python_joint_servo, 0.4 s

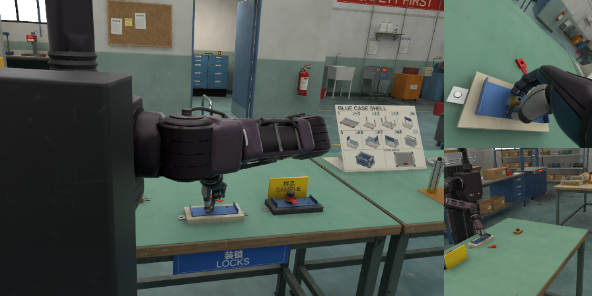R joints 86 55 -115 122 32 -66 96, 469 -188 33, 0 0 -100, 99 -15 0, 22, tips 13 22 104, 21 56 105, 5 56 105, -8 35 47, -18 35 43. Torso joints 653. Base. Camera -447 -227 504, 95 1 -30, 3 -100 5
arm.servo_j([1.505, 0.960, -2.007, 2.125, 0.560, -1.154, 1.676])
arm.gripper.move(0.022)
arm.move_thumb(0.013, 0.022, 0.104)
arm.move_index(0.021, 0.056, 0.105)
arm.move_middle(0.005, 0.056, 0.105)
arm.move_ring(-0.008, 0.035, 0.047)
arm.move_little(-0.018, 0.035, 0.043)
torso.move(0.653)
base.move(0.000, 0.000, 0.000)

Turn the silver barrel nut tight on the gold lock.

arm.servo_j([1.711, 0.580, -2.282, 1.966, 0.993, -1.450, 2.536])
arm.gripper.move(0.007)
arm.move_thumb(0.015, 0.040, 0.099)
arm.move_index(0.019, 0.047, 0.103)
arm.move_middle(0.005, 0.047, 0.102)
arm.move_ring(-0.008, 0.035, 0.048)
torso.move(0.656)
